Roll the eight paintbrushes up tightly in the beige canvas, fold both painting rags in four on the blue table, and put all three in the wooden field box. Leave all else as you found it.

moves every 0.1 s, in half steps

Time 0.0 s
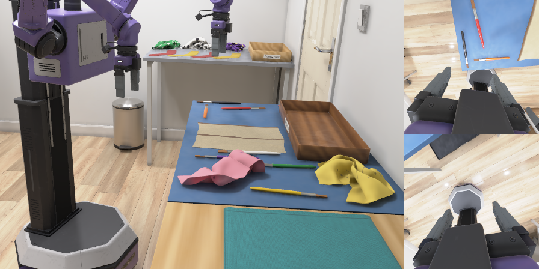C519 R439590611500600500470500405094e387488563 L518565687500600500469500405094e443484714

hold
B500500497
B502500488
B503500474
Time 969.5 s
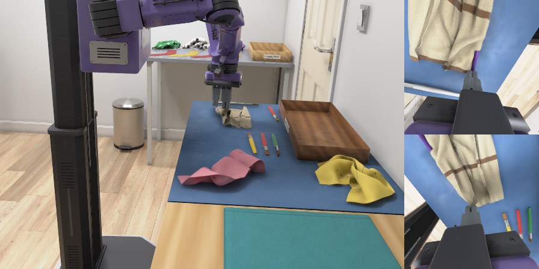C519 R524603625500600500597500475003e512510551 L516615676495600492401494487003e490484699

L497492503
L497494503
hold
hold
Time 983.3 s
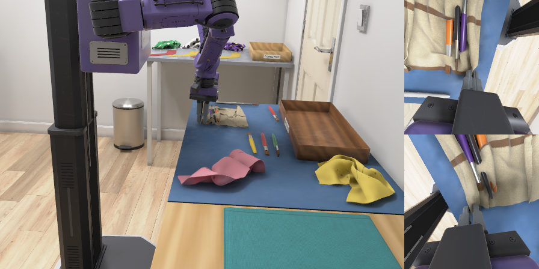C519 R503617624496600500598504482009e511514555 L505615676491599486400491504003e483485708

R489500499e500502500
R489498496500500500508e500498497
R490494495e502496490
R495488494502498499500
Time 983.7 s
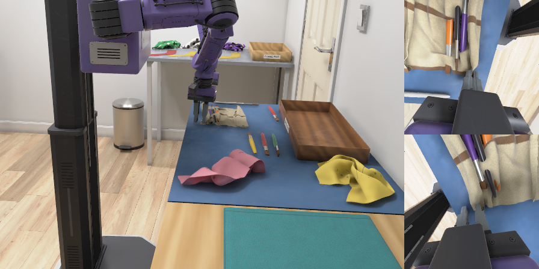C519 R501617623496600500598504482020e511513555 L504615676491599486400491504003e482485708

R502478493
R510470494500496500505
R520466496500494500500
R528470499500494500503
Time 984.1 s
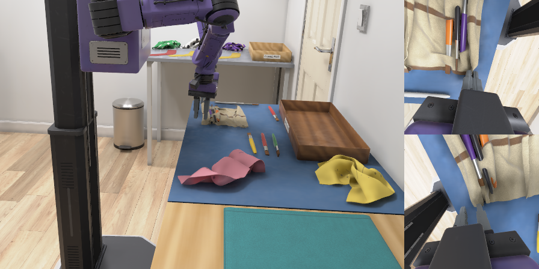C519 R502612623497600501599503484025e512511553 L504615676491599486400491504003e483485708

R537476503500494500500
R541482507500494500500
R542488509500494500500e502510496
R542494511500494500505e503520497
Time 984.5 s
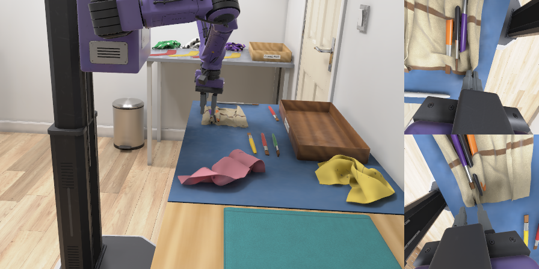C519 R509609623497600500599503487028e512510551 L505615676491599486400491504003e483485708

R540500513500494500500e501520504
R539504517500494500500e499518508
R529508515e499518511
R522506513500496500500
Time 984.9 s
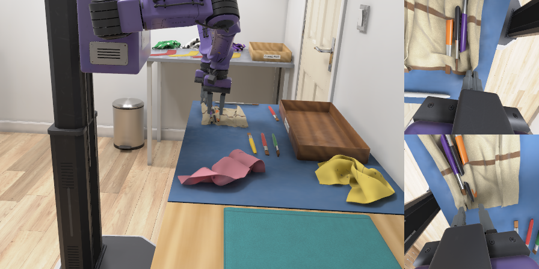C519 R515609626496600500599504491033e512514552 L505615676491599486400491504003e482485708

R511506506
hold
hold
hold
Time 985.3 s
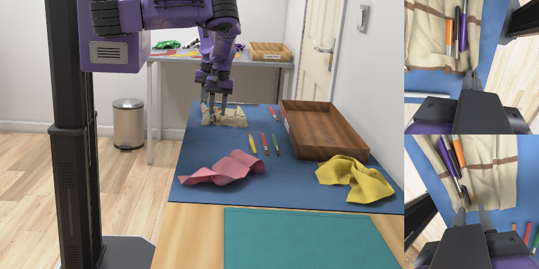C519 R516610627496600500600504492033e512515553 L505615676491599486400491504003e483485708

R495502504500498500504
R491504508500494500506
R486508512500492500500
R485510510502492499500
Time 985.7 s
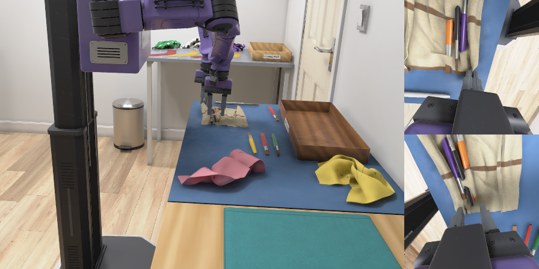C519 R515611628496600500600504494039e512515554 L505615676491599486400491504003e483485708

R485510510502492499500
R487510509500492500500
R490506506
R495504504500498500500
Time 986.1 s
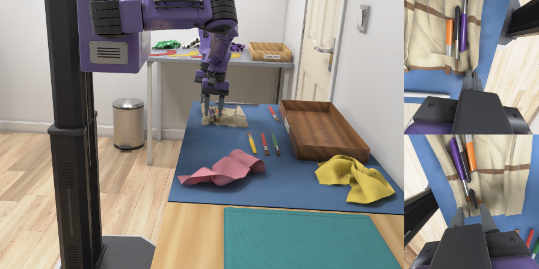C519 R513612629496600500600504499039e511516556 L505615676491599486400491504003e483485708

R498500501
hold
hold
R507500499500500500496
R513502499500498500492
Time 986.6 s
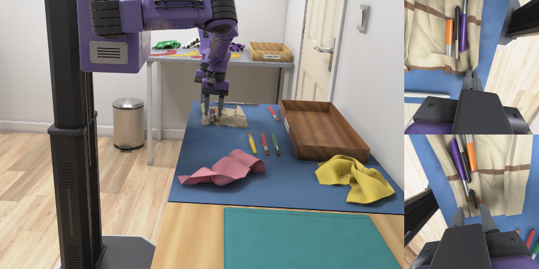C519 R513612630497600500600503499039e511516556 L505615676491599486400491504003e483485708

R520508499
R521514500500496497492
R517520501500496497500
R513524502500496497500
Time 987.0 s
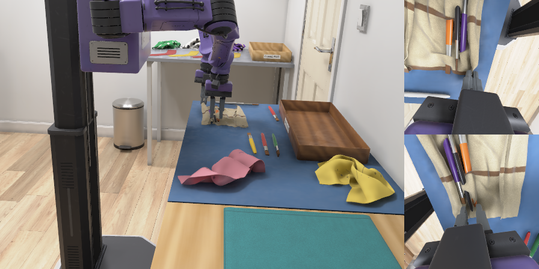C519 R516614630497600500600503501023e511518557 L505615676491599486400491504003e483485708

R506524500
R503522500
R500514500e500516500
R500508500
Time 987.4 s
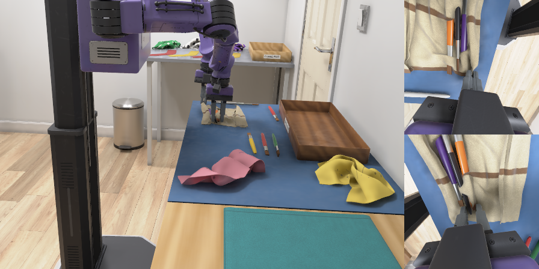C519 R517617630498600500600502502023e511521558 L504615676491599486400491504003e483485708

hold
R502504499499498498492
hold
hold
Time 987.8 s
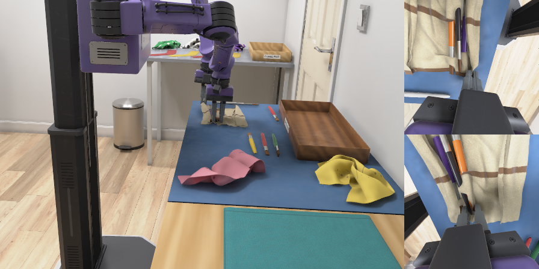C519 R517618630498600500600502502017e511522557 L505615676491599486400491504003e482485708

R500502500500500500496
R500506500
hold
R500500500500500500494
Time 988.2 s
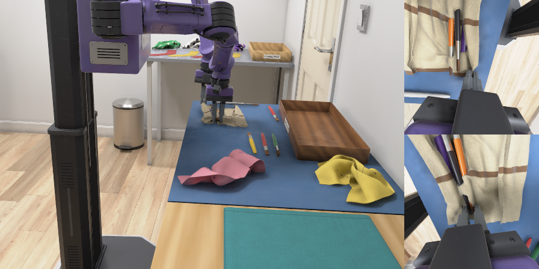C519 R517618630498600500600502503016e511522557 L505615676491599486400491504003e482485708

hold
R500500500500500500494
hold
hold
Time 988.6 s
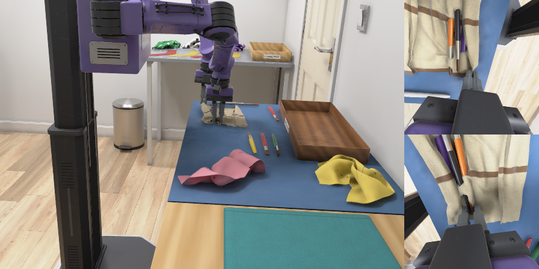C519 R517618630498600500600502503015e511522557 L505615676491599486400491504003e482485708

hold
hold
hold
hold
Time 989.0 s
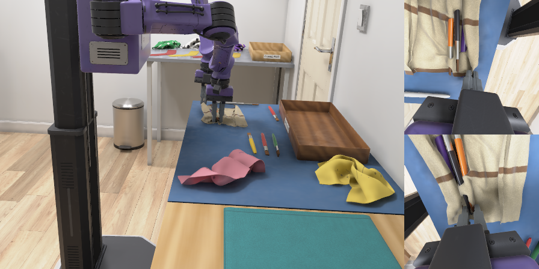C519 R517618630498600500600502503015e511522557 L505615676491599486400491504003e482485708

hold
hold
hold
hold
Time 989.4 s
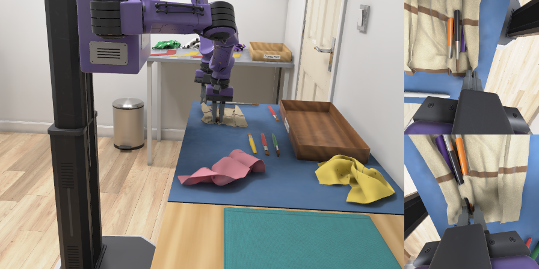C519 R517618630498600500600502503015e511522557 L505615676491599486400491504003e482485708

hold
hold
hold
hold
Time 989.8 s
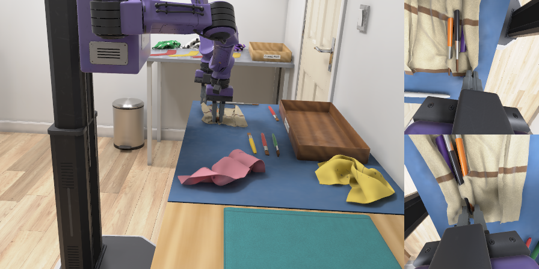C519 R517618630498600500600502503014e511522557 L504615676491599486400491504003e482485708

hold
hold
hold
hold
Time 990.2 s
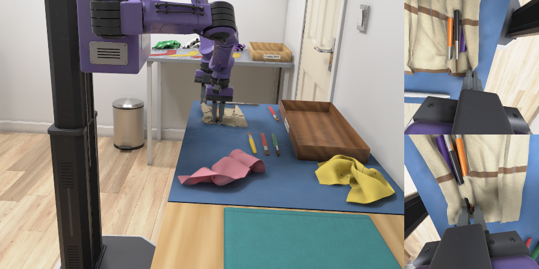C519 R517618630498600500600502503014e511522557 L505615676491599486400491504003e482485708

hold
hold
hold
hold
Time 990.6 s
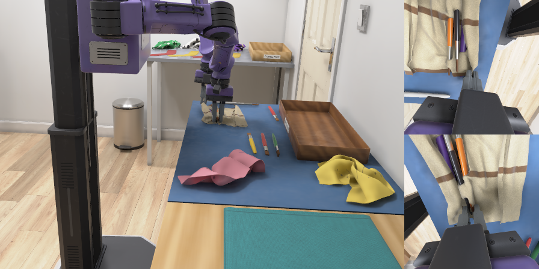C519 R517618630498600500600502503014e511522557 L504615676491599486400491504003e482485708

hold
hold
hold
hold
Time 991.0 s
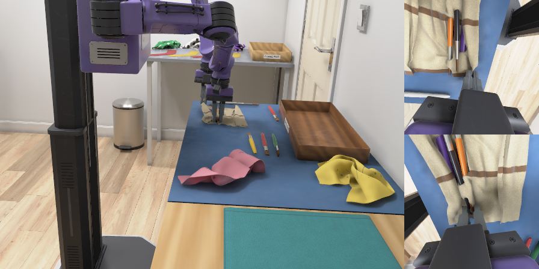C519 R517618630498600500600502503014e511522557 L504615676491599486400491504003e482485708

hold
hold
hold
hold
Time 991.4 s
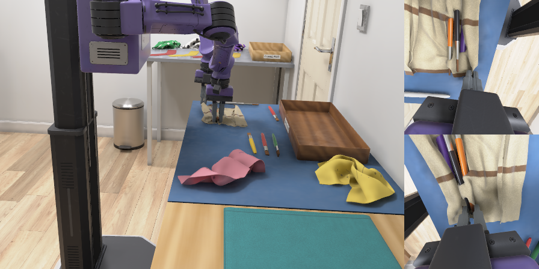C519 R517618630498600500600502503014e511522557 L504615676491599486400491504003e482485708

hold
hold
hold
hold
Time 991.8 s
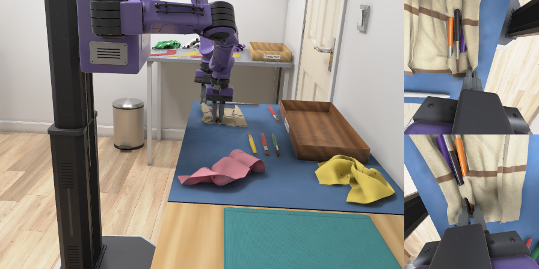C519 R517618630498600500600502503014e511522557 L504615676491599486400491504003e482485708

hold
R500500497
R501500492
R501500486
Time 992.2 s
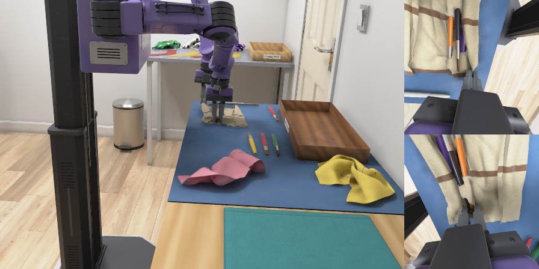C519 R517618630498600500600502503014e511521557 L504615676491599486400491504003e482485708

R501500480
R500498476500500500492
R500498476
R500498476
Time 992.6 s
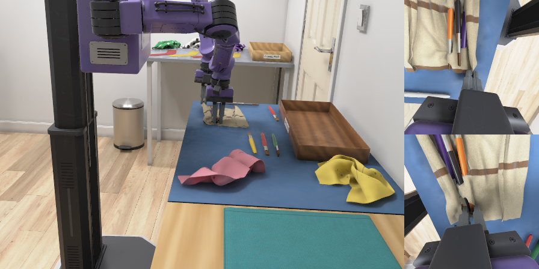C519 R517618626498600500600502503013e512520554 L505615676491599486400491504003e482485708

R500498476
R500498476
R499498474
R500498473
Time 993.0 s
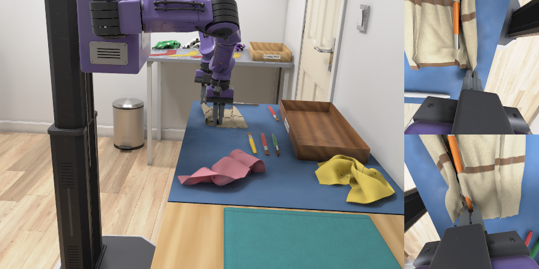C519 R517618622498600500600502504009e512518551 L505615676491599486400491504003e482485708

R502498475
R502500477
R501500483e502500487
R501500489499504498500e502504490
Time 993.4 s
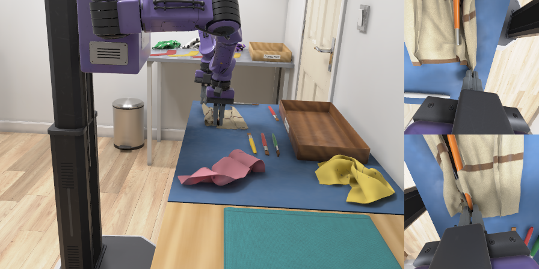C519 R517617619498600501600502504009e513517548 L505615675491598485400491504003e482485708

Re500500494
hold
hold
hold
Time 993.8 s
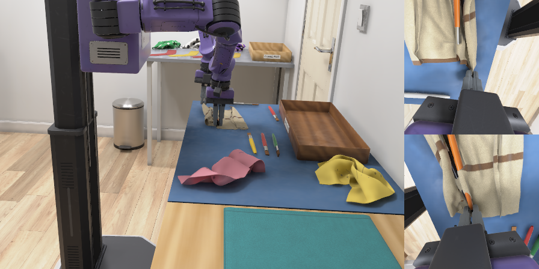C519 R517617619499600501600501504009e513518547 L505615676491598485400491504003e482485708

hold
hold
hold
hold
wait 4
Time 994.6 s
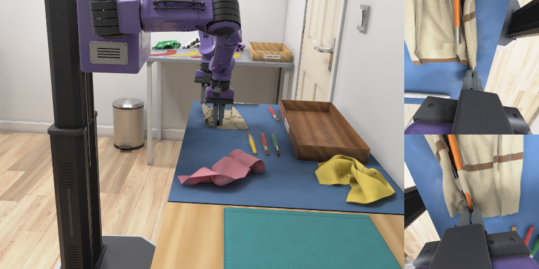C519 R517617619499600501600501504009e513518547 L505615676491598485400491504003e482485708

hold
hold
hold
hold
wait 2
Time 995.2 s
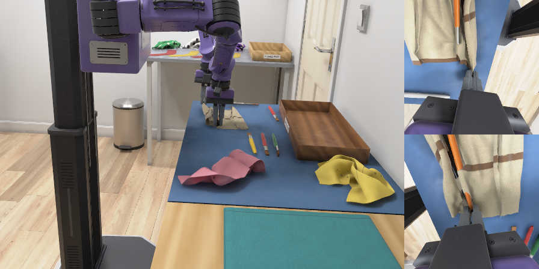C519 R517617618499600501600501504009e513518547 L505615676491599485400491504003e482485708

hold
hold
hold
hold
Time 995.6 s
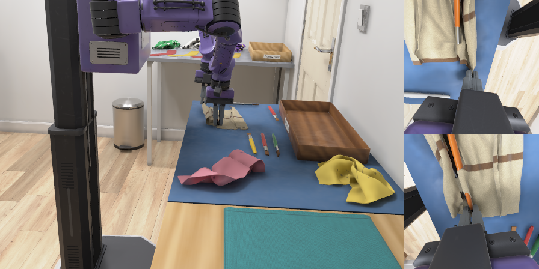C519 R517617618499600501600501504009e513518547 L505615676491599486400491504003e482485708

hold
hold
hold
hold
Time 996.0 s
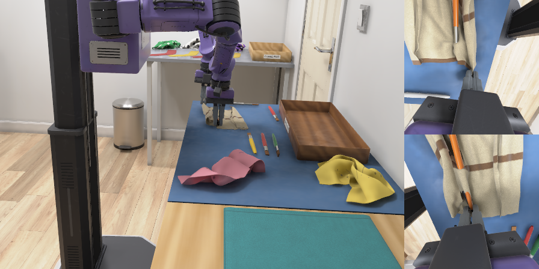C519 R517617618498600501600501504009e513518547 L505615676491599486400491504003e483485708

hold
hold
hold
hold
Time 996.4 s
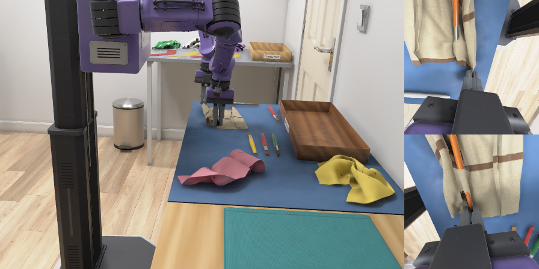C519 R517617618498600501600501504009e513518547 L505615676491599486400491504003e483485708

hold
hold
hold
hold
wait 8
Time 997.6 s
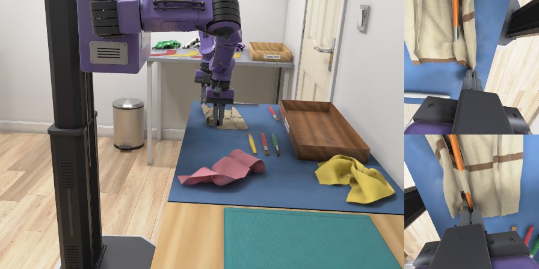C519 R517617618498600501600501504009e513518547 L505615676491599486400491504003e483485708

hold
R501502504
R501502510
R501502513
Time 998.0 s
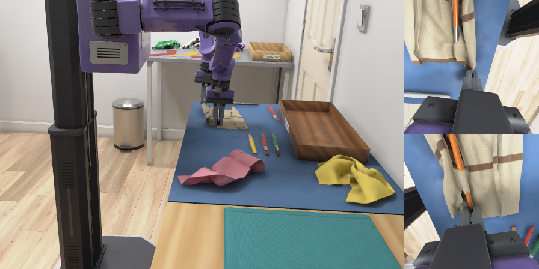C519 R517617619499600501600501504009e513518548 L505615676491599486400491504003e483485708

R500502516500504500510
R499500511500504500509
hold
hold
